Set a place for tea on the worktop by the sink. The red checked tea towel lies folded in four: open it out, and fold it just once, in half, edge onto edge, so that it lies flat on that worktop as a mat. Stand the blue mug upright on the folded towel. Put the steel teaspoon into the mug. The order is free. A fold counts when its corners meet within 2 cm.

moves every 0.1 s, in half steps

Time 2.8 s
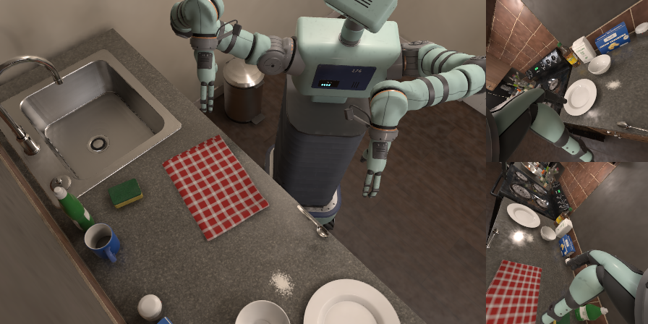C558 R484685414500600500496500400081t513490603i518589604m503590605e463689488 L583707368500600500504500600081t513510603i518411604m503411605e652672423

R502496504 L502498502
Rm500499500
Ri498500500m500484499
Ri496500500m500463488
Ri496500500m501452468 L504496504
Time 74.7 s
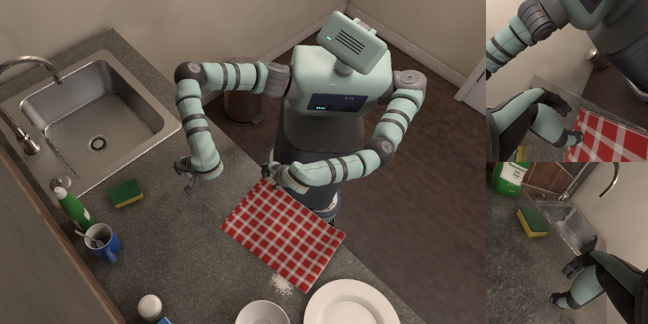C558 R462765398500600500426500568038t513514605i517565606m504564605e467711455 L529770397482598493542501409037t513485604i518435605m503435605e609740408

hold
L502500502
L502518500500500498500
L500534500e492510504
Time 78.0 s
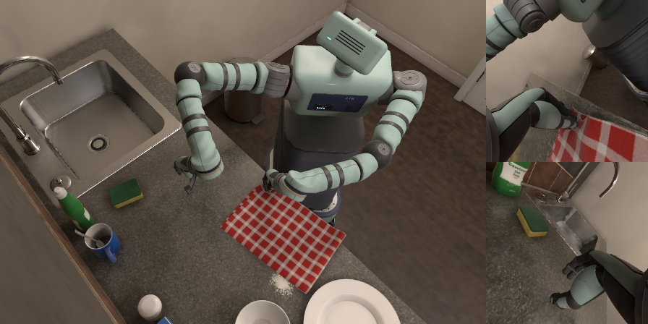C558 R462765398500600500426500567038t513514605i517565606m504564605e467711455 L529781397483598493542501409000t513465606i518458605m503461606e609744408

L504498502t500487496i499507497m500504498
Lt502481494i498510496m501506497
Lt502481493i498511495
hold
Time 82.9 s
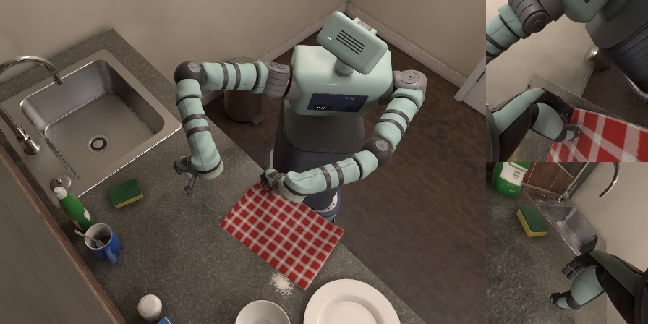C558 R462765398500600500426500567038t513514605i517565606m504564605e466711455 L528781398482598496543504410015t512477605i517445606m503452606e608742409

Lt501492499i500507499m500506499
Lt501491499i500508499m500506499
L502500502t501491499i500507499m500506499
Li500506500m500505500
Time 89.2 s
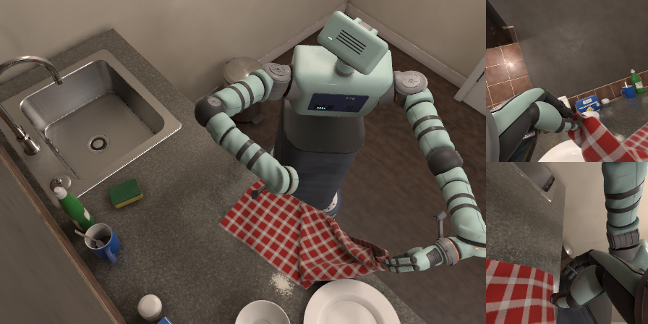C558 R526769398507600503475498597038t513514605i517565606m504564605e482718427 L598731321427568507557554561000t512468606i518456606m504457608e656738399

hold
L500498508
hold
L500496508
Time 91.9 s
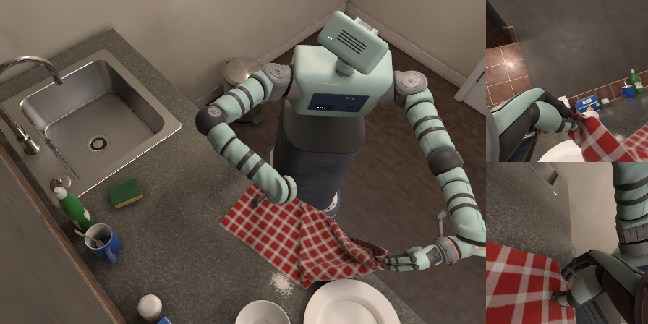C558 R526782398506600504475497597028t512518605i518559606m504558605e482725424 L598731321427568507557555561000t512468606i518456606m504457608e656739399

Rt500505500i500493500m500495500
Rt500506500i500492499m500495500
R500500502t500506500i500492499m500495500
Rt500506500i500492499m500495500
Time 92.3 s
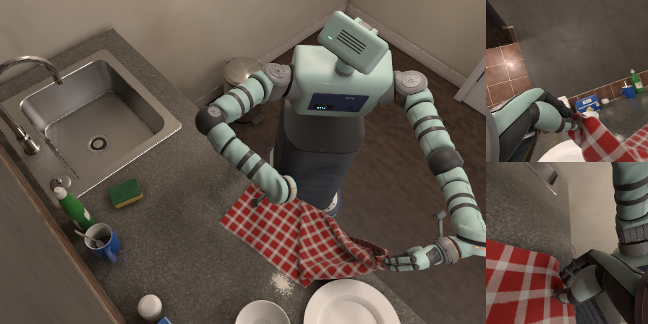C558 R526782398506600505475497597017t512523605i518552606m504552605e482725424 L598731321427568507557555561000t512468606i518456606m504457608e656739399

Rt501506500i500494500m500495500
Rt501507500i500494500m500495500
Rt501508500i500494500m500495500
R500500502t501508499i500492499m500494500
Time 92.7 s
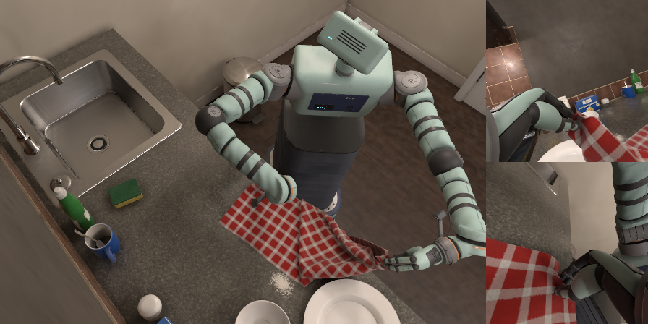C558 R526781398506600504475497597006t512528605i518546606m504546606e482725424 L598731321427568507557555561000t512468606i518456606m504457608e656739399

Rt500508499i500492498m500494500
Rt500509499m500494500
Rt501506498i499496499m500499499
Rt501513496i499492497m500496497
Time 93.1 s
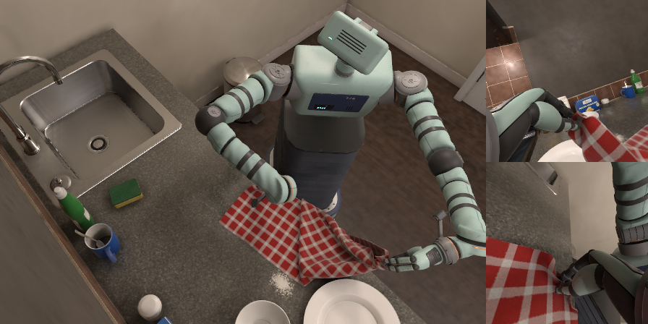C558 R526781398506600504475497597000t512530606i518543606m503542607e482725424 L598731321427568507557555561000t512468606i518456606m504457608e656739399

R500500502t502519493i498488495m500493496
Rt502521493i498487495
hold
hold
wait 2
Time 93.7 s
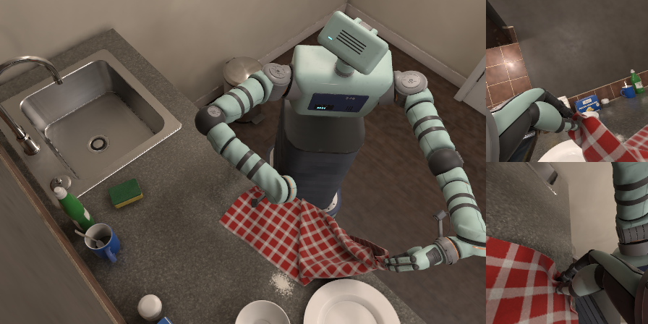C558 R526781398506600504475497597000t511530606i519541605m502542606e482725424 L598731321427568507557555561000t512468606i518456606m504457608e656739399

R502484496
R504468486502498502500
R505458472
R509454458502500500500
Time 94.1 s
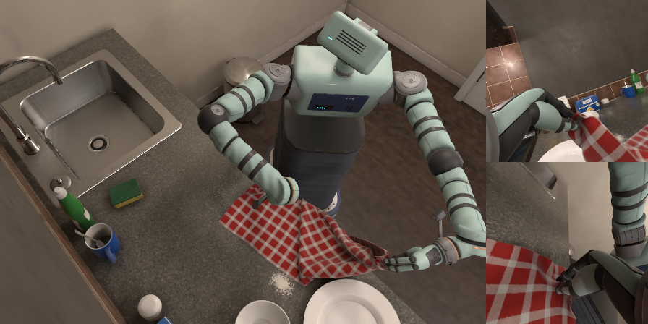C558 R527776394505600505474496597000t511530606i519541605m502543606e486721423 L598731321427568507557554561000t512468606i518456606m504457608e656739399

R510468440
R512486426
R512496422
R512500426e587496461
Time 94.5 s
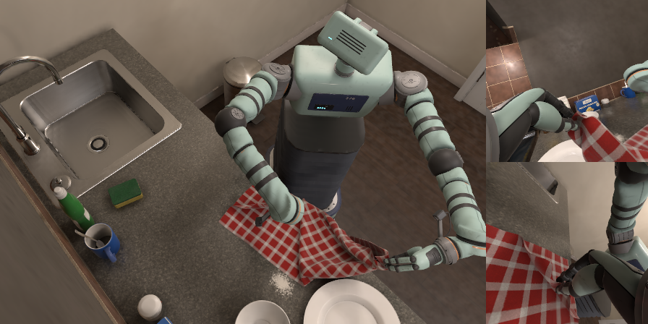C558 R529772379506600507475495597000t511530606i519541605m502543606e500717415 L598731321427568507557554561000t512468606i518456606m504457608e656739399

R510502436e587502465
R506500448
R505500458
R505500468
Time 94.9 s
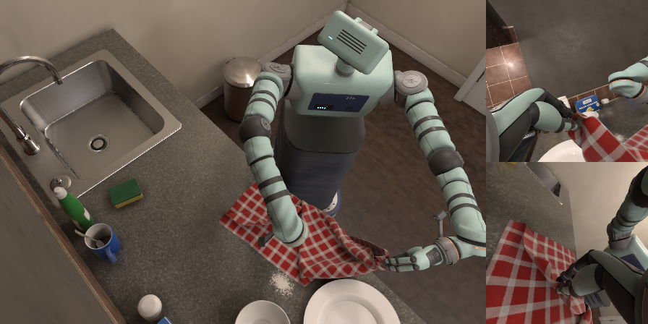C558 R530773366506600507475495597000t511530606i519541605m502543606e516717409 L598731321427568507557555561000t512468606i518456606m504457608e656738399

R504500484
hold
hold
hold
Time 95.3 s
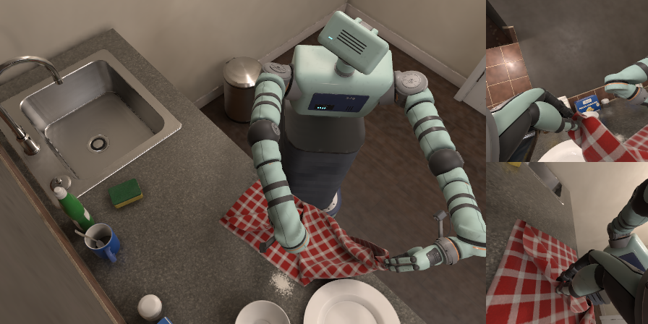C558 R531773363506600506475495597000t511530606i519541605m502543606e520719408 L598731321427568507557555561000t512468606i518456606m504457608e656738399

hold
hold
R500500508
R498500510
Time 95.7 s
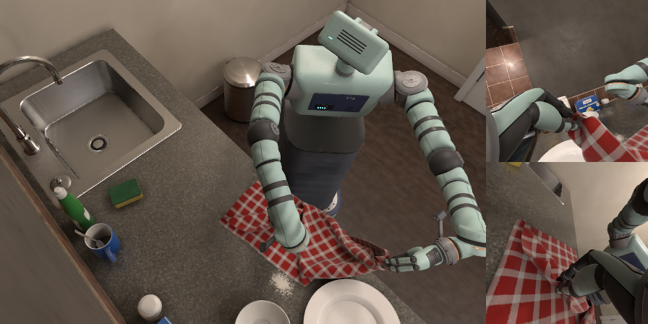C558 R531773363506600506474496597000t511530606i519541605m502543606e520719408 L598731321427568507557555561000t512468606i518456606m504457608e656738399

hold
hold
hold
R500496506
R500494506t503515495i498495498m501498498
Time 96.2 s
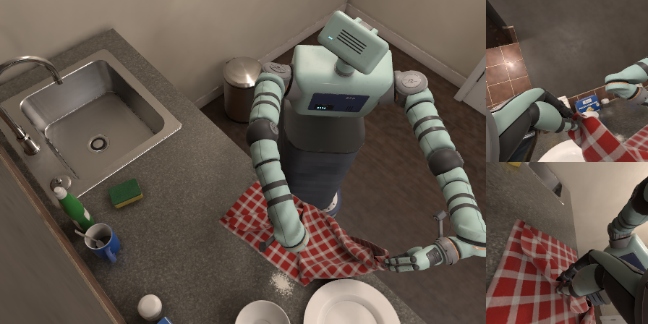C558 R531773363506600506475496597000t511530606i519541605m502543606e519719408 L598731321427568507557555561000t512468606i518456606m504457608e656738399

R500492508t502497499i499511502m500512500
R500492508t502481499i499527501m501523500
R500492506t502476499i500526500m501527499
R500490506t500478499i499522498m501519499
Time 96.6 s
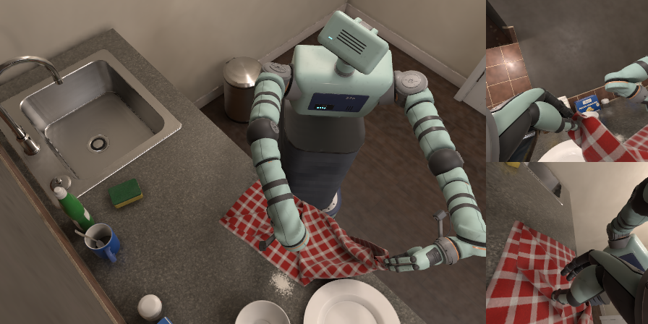C558 R531772363506600506475495597038t513514605i518564606m503565606e520718408 L598731321427568507557555561000t512468606i518456606m504457608e656738399

R500478506i499511498m501510499
R498464512t500496500
R495466538i500502500
R492474566
